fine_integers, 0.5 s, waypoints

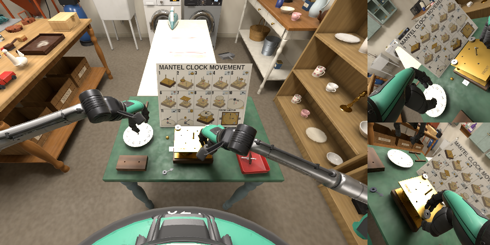R 369 -91 968, 1 -1 -100, 91 42 0, 29, tips 14 23 124, 23 68 125, 6 67 125, -10 43 56, -22 42 51. L 427 162 1032, 1 0 -100, -94 34 -1, 34, tips 15 -22 125, 23 -71 126, 6 -71 125, -10 -40 66, -22 -39 59. Base. Head 0 52. Camera 76 -1 1488, 62 0 -78, 0 -100 0
36855,-9054,96804,16902,26341,-93,2933,1417,2343,12400,2332,6827,12517,635,6725,12528,-992,4280,5575,-2180,4165,5060,42700,16170,103185,-18064,25594,-7,3432,1514,-2199,12460,2331,-7142,12594,635,-7120,12490,-1000,-3984,6586,-2168,-3865,5913,0,0,0,15,8993

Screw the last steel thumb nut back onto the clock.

36752,-9005,96894,2267,31301,24,2985,1429,2333,12375,2335,6856,12519,635,6925,12528,-984,4115,6072,-2096,3875,5586,42740,16248,103150,-18068,25598,-10,3411,1500,-2212,12460,2328,-7137,12596,636,-7126,12486,-1001,-3985,6599,-2146,-3866,5918,-6,-8,-3,4,8982
